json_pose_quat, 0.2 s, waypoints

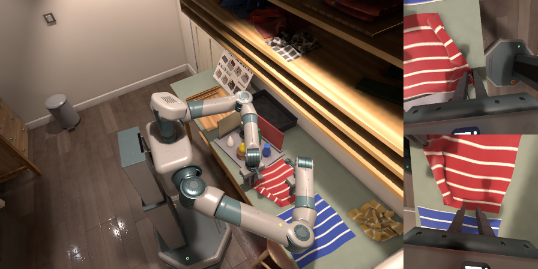R 595 -253 62, 0 0 -100, 99 13 0, 32. L 414 -107 42, 0 0 -100, -99 -13 0, 17. Base. Camera 55 -753 1318, 13 65 -75, 94 -31 -11
{"right": {"position": [0.595, -0.253, 0.062], "rotation": [0.000, 0.658, 0.753, -0.002], "gripper": 0.032}, "left": {"position": [0.414, -0.107, 0.042], "rotation": [0.000, 0.753, -0.658, 0.000], "gripper": 0.017}, "base": [0.000, 0.000, 0.000]}

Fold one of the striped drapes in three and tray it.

{"right": {"position": [0.596, -0.254, 0.062], "rotation": [0.002, 0.658, 0.753, -0.003]}, "left": {"position": [0.414, -0.107, 0.048], "rotation": [-0.003, 0.753, -0.658, -0.002], "gripper": 0.030}, "base": [0.000, 0.000, -0.001]}
